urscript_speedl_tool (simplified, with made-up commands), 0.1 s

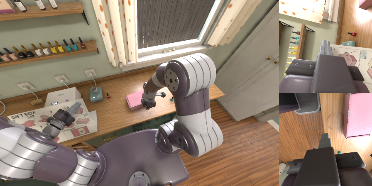R 56 616 316, 0 100 0, -38 0 93, 0. L -378 533 294, 36 11 93, 3 99 -13, 0. Base. Camera 818, 0 81 58, 100 0 0

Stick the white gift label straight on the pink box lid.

right: speedl(in_tool([-0.001, 0.004, 0.001, 0.00, 0.00, 0.00]), a=5)
right: rq_move(255)
left: speedl(in_tool([-0.003, 0.001, 0.004, 0.00, 0.00, 0.00]), a=5)
left: rq_move(255)
set_base([-0.003, 0.296, 0.01])
